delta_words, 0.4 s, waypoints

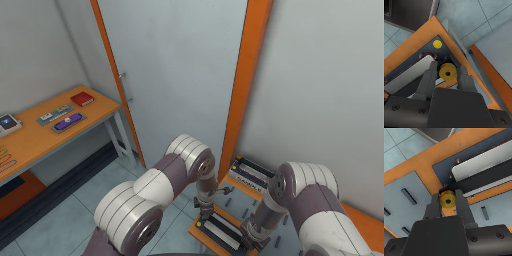R 218 827 221, 0 100 0, -63 0 77, 27. L 52 826 340, 0 100 0, -12 0 99, 38. Base. Camera 901, 0 69 72, 100 0 0

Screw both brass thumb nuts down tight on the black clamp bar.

R right 0 cw 11 close 5 L right 0 cw 11 close 14 B500500501
